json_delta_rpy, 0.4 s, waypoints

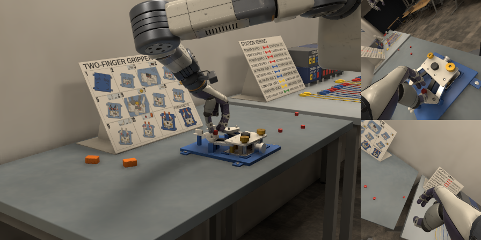R 340 -500 1130, 0 0 -100, 100 0 0, 33, tips 15 23 124, 24 71 125, 7 70 125, -10 40 66, -21 39 60. L 451 86 876, 0 0 -100, 16 99 0, 19, tips 15 -30 125, 24 -64 126, 6 -64 126, -10 -41 66, -22 -39 59. Base. Camera -419 1133 1233, 68 -70 -24, -72 -69 -2

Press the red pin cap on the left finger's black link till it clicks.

{"right": {"position": {"x": -0.2, "y": 0.3, "z": 0.1}, "thumb": {"thumb_x": 0.1, "thumb_y": 0.0, "thumb_z": 0.0}, "ring": {"ring_x": 0.0, "ring_y": -0.2, "ring_z": -0.4}, "little": {"little_x": 0.7, "little_y": -0.3, "little_z": -0.6}}, "left": {"position": {"x": -0.8, "y": -12.6, "z": 9.4}, "thumb": {"thumb_x": 0.2, "thumb_y": -0.1, "thumb_z": 0.0}, "index": {"index_x": 0.0, "index_y": -0.2, "index_z": 0.0}, "middle": {"middle_x": 0.0, "middle_y": -0.4, "middle_z": 0.1}, "ring": {"ring_x": 0.0, "ring_y": -0.2, "ring_z": 0.3}, "little": {"little_x": 0.2, "little_y": -0.5, "little_z": -0.3}}, "base": {"forward": 0.0, "left": 0.1, "turn_left": 0.0}}
